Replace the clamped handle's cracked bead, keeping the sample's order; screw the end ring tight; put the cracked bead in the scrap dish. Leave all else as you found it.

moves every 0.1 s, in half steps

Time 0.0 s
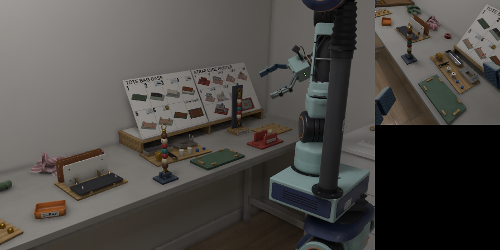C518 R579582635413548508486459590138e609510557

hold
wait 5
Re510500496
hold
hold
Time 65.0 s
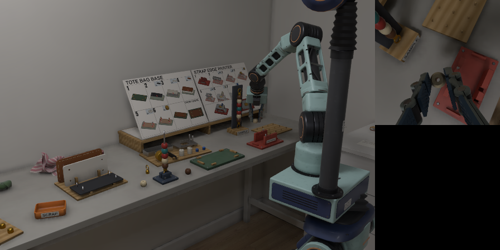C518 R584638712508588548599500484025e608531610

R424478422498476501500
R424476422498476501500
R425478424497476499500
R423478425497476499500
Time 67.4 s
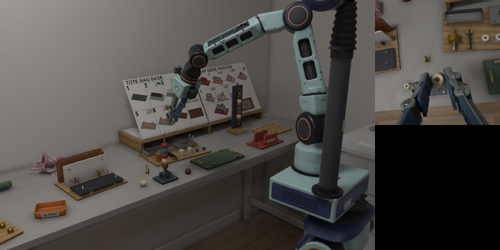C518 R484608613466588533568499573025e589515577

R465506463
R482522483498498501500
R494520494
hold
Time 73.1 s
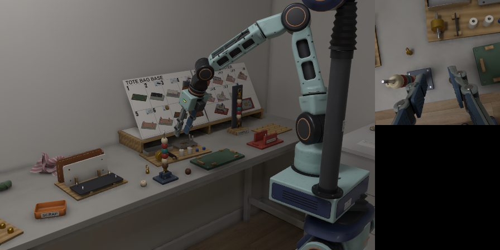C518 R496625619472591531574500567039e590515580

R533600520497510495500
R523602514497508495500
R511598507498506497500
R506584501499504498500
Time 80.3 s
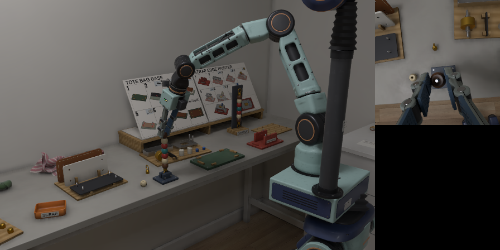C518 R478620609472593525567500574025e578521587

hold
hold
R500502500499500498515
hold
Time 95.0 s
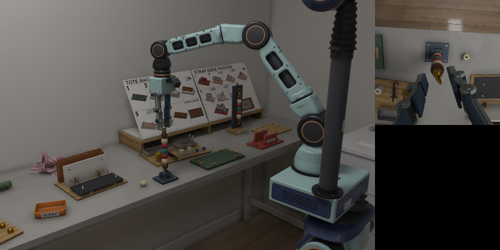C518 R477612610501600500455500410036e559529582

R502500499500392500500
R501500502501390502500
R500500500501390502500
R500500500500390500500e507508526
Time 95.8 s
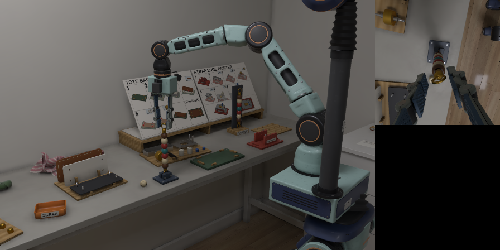C518 R477612609500600501593500463036e562531591

R500500500500390500500
R500500500501390502500
R500500500501394502500
R500500500500410500500
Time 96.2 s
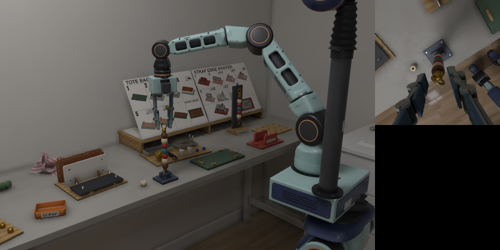C518 R477612610500600501590500543036e563533595

R500500500500434500500
R500502500500464500500
hold
R500500500
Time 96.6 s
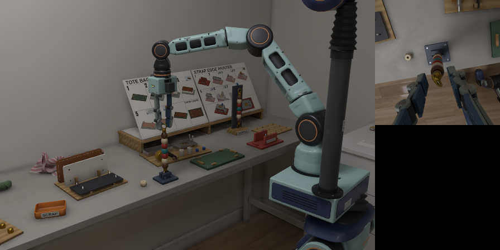C518 R477612610500600500572499569036e563534597

R500498500501502502464
hold
R500500500500500500500
hold
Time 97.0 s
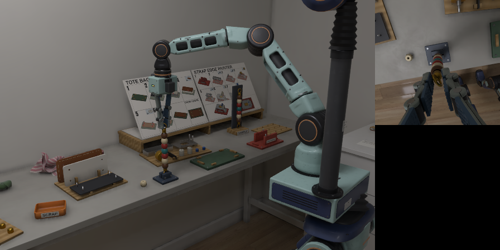C518 R477612609499600501573500569011e564534597

hold
hold
hold
hold
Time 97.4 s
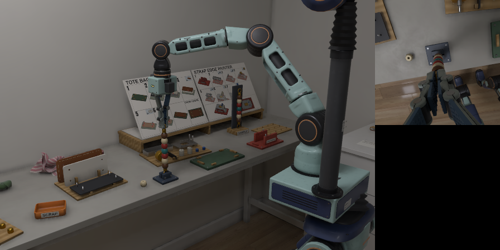C518 R477612609500600501573500569003e564534597

hold
hold
R503500501500526500500
R503500501500554500500
R503500501499580498500
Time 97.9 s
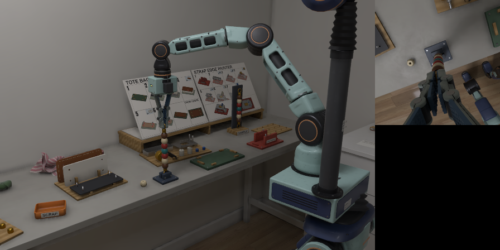C518 R477612610500600501588500547003e563533596

R502500499499600498500
R500500500499608498500e494494483
R500500500499610498500
R497500499497610499500
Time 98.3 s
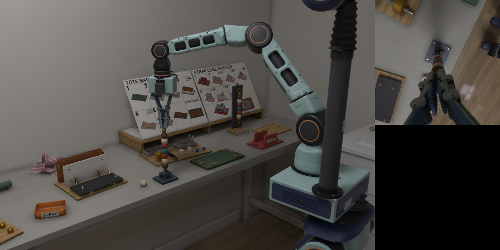C518 R477612610501600501595499468003e562531592

R497500499498610501500
R496500500498610501500
R496500500498610501500
R494500501498610501500
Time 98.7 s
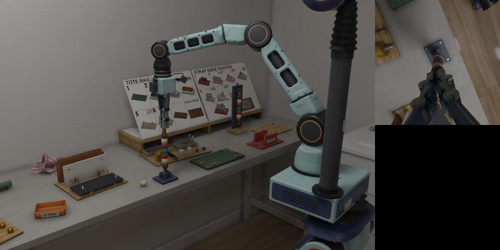C518 R478612609501600500540500408003e561530587

R494500501498610501500
R492500502500610500500
R492500502500608500500
R491500505500610500500
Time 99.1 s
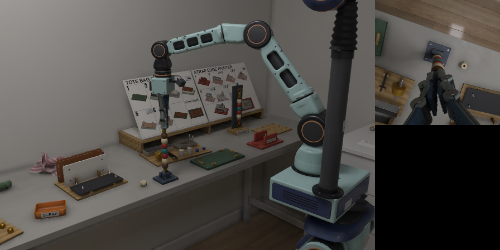C518 R478612609501600499460500408003e559528582

R491500505500612500500
R493500507500610500500
R494500509500608500500
R494500509500610500500
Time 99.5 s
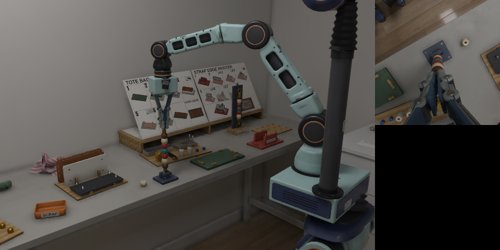C518 R478612608501600499405500467003e558528578

R495500510500612500500
R495502510500610500500e496500490
R497502511500610500500e498500492
R497502511500610500500
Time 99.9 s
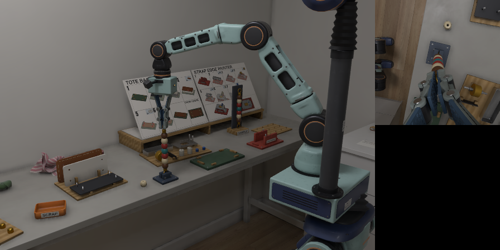C518 R477612608500600499412501548003e556527575

R499502510500610500500
R499502510501610502500
R501502509500610500500
R501502509500610500500
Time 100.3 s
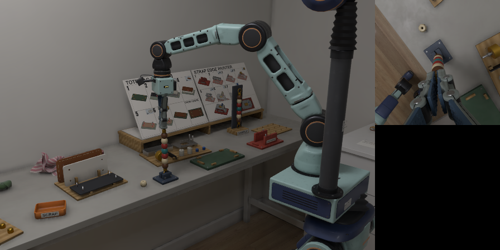C518 R477612609500600500476500597003e555528571

R502502508500606500500
R501502506500588500500
R503502505500566500530
R502502503500538500500
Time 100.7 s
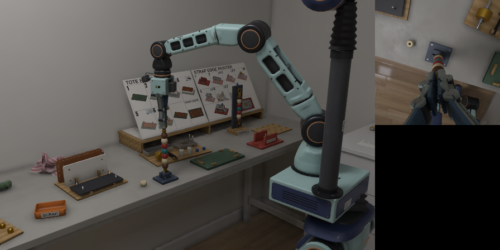C518 R477612609499600500535500594006e554528567

R502502503
hold
hold
hold
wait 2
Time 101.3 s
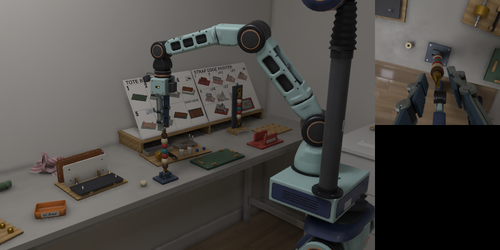C518 R477612610499600500537500593036e553528567

R500500500502474499500
R500500500502446499500
R500500500500420500500
R501500502500402500500
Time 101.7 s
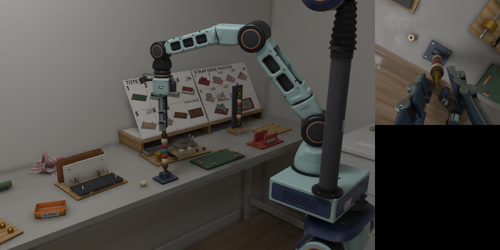C518 R477612609500600501501499600036e554528569

R501500502501392502500
R500500500501390502500
R500498500500390500500
R500498500500392500500
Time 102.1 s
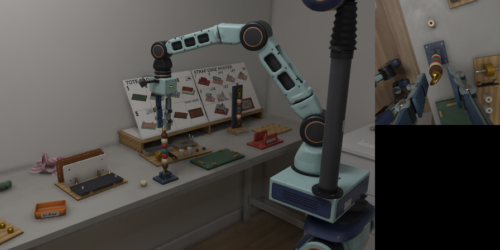C518 R477612610499600500427500569036e556527573

R500500500500390500500
R500500500500392500500
R500500500500392500500
R500500500501390502500
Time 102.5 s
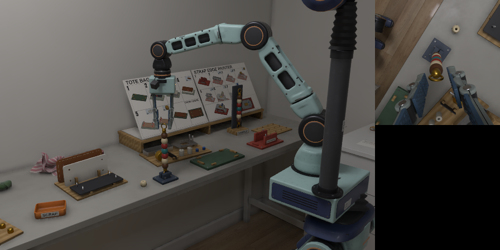C518 R477612610500600499400500493036e557528577

R500500500501392502500
R500500500500390500500
R500502500500390500500
R500500500500390500500e508506525
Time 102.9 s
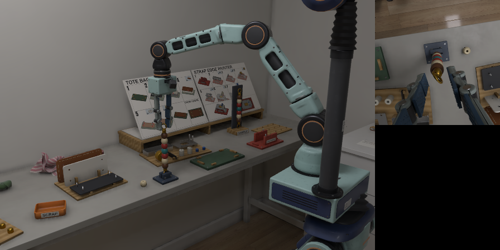C518 R477613610500600499438500422036e558528581

R502498499501390502500
R500500500501392502500
R500500500500392500500
R500500500500392500500
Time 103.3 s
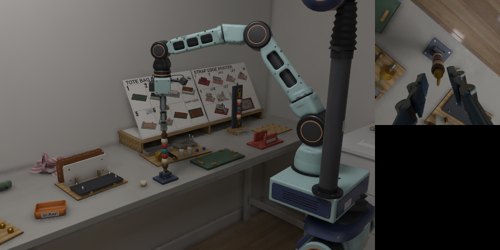C518 R477612609501600500516500401036e560529585

R500500500501390502500
R500500500501390502500
R500500500502390499500
R500500500502390499500
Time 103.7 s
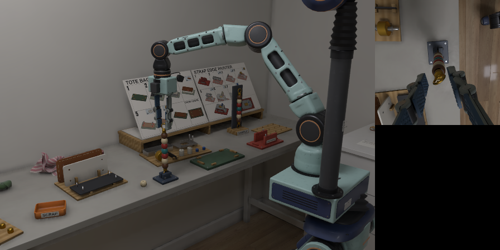C518 R477612610501600501583499445036e561531589

R500500500500390500500
R501500502501392502500
R500500500501390502500
R500500500500394500500e506514529
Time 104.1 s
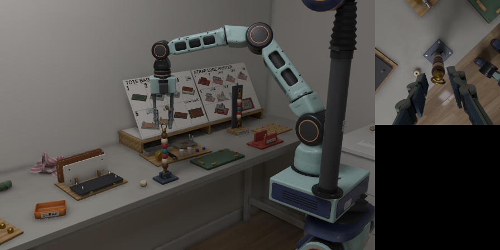C518 R477612610500600501597499524036e563532594

R500502500500410500500
R501502502500436500500
R501500497500464500500
hold
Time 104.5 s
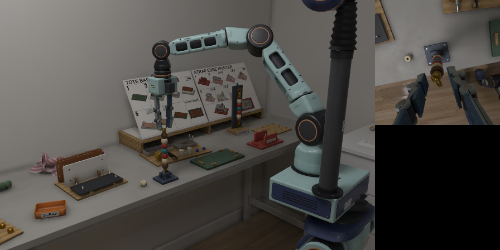C518 R477612610500600501573499568036e564534598

R500500500
R500500500500500500464
hold
hold
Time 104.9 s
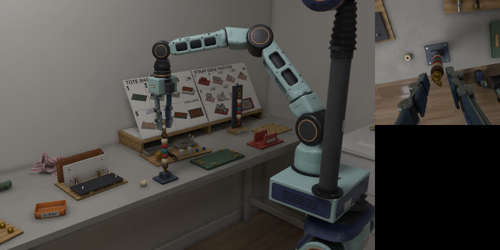C518 R477612610500600501572499569026e564534598

hold
hold
hold
hold
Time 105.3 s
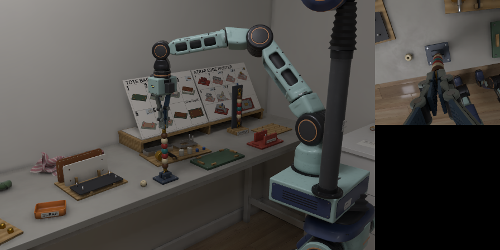C518 R477612609500600501572499569003e564534598

hold
hold
hold
R501500502500526500500
R501500502500554500500
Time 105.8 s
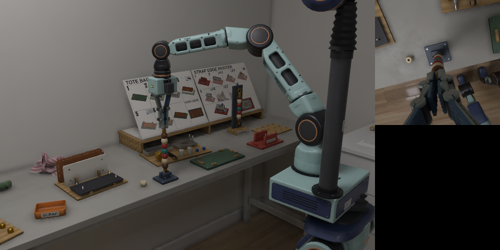C518 R477612609500600501581499559003e563534597

R501500502500580500500
R501500502499600498500
R501500502499608498500
R498500501499610498500
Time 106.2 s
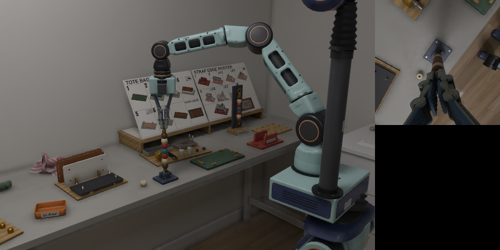C518 R477612609501600501599499488003e562532593

R498500501498610501500
R498500501498608501500
R497500502498608501500
R496500500498610501500
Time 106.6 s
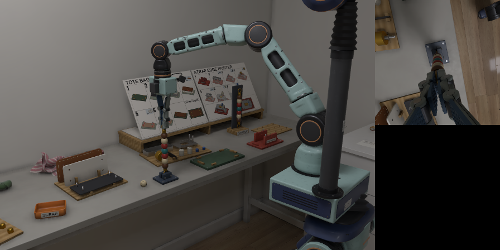C518 R478612609501600500559500419003e561530588

R494500501498610501500
R495500503498610501500
R495500503500610500500
R493500504500610500500
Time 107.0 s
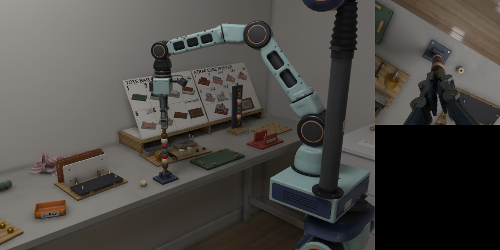C518 R478612609501600500480500402003e560529583

R493500504500610500500
R494500506500610500500
R494500506500610500500e494500490
R493500507500610500500
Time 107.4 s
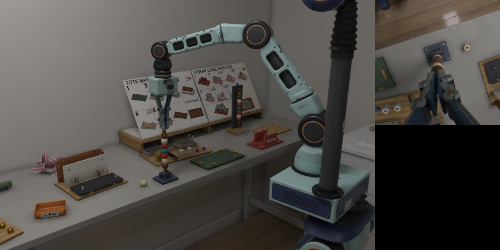C518 R478613608500600500414500449003e559528579

R494500509498610501500
R495500508498610501500
R496500509498610501500
R496502509500610500500
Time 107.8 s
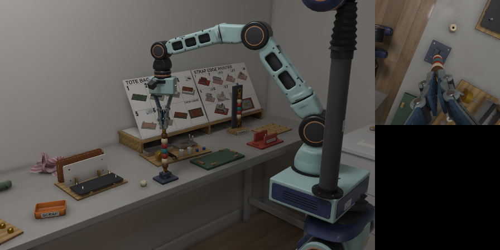C518 R477613608500600499404500529003e557527575

R496502509500610500500
R498502508500608500500
R498502508500610500500
R500502507500612500500
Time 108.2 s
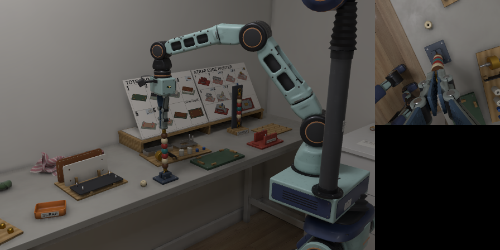C518 R477613609500600500457500590003e555528571

R500502507500610500500
R500502507500606500500
R501502506500588500500
R500502504502568499530
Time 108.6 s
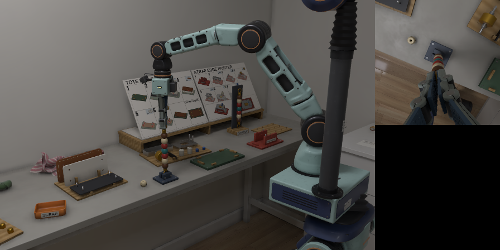C518 R477613609499600500527500596003e554528568

R500502504502538499500
R500502504500512500500
hold
hold
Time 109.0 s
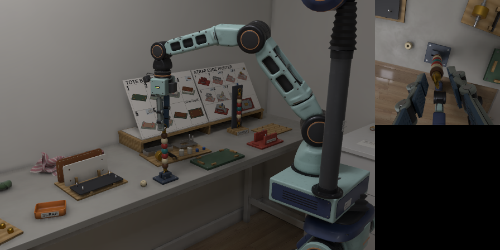C518 R477613610499600501537499593036e553528567

hold
hold
hold
R500500500500474500500
R500500500500446500500
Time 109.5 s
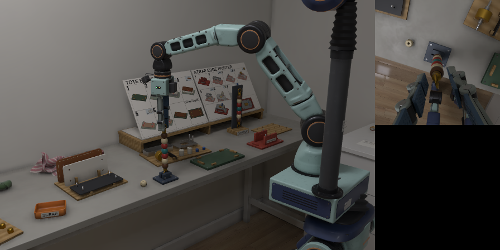C518 R477613610500600501524500597036e553528567

R500500500500420500500
R500500500500400500500
R500500500501392502500
R500500500501392502500
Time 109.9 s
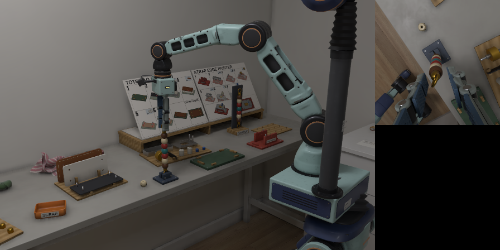C518 R477613610499600500452500588036e555528571

R502498499500390500500
R500500500500390500500
R500500500501390502500
R500500500501390502500
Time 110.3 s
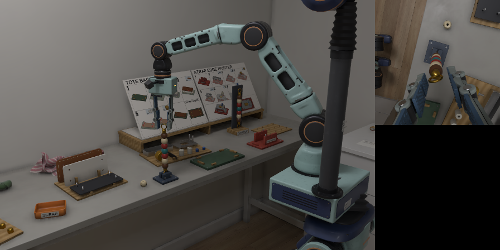C518 R477613610499600500403500524036e556528574

R500500500500390500500e508502525
R500500500500390500500
R500500500501390502500
R500500500501390502500
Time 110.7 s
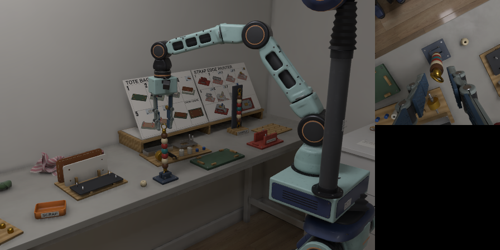C518 R477613609500600499417499444036e558528579

R500500500500392500500
R500500500502392499500
R500500500503390501500
R502500499500390500500
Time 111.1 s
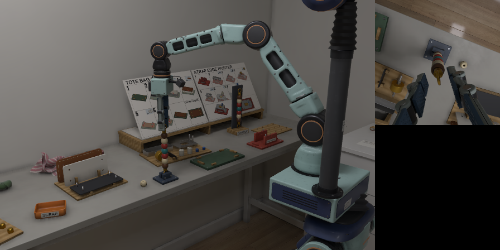C518 R477613609501600500485500401036e559529583

R500500500500390500500
R498500501500392500500
R500500500500392500500
R500500500501392502500
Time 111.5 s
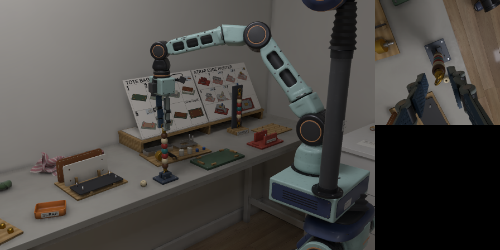C518 R477613610501600500563499422036e560530587

R502500499501390502500
R502500499500390500500e508510528
R500500500500390500500
R499500503500390500500
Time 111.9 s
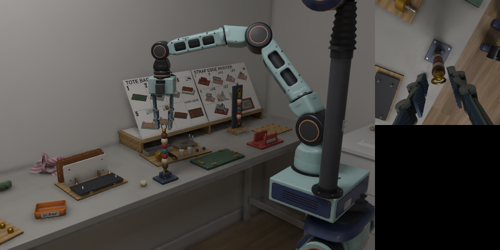C518 R477613610501600501600499494036e562532592

R500500500501392502500
R500502500501396502500
R500500500500410500500
R500500500500434500500
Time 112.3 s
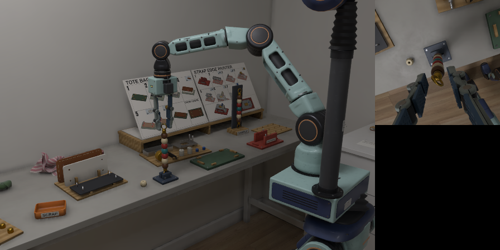C518 R477613610500600501579499561036e563534597

R500500500500464500500
hold
hold
R500500500500500500464
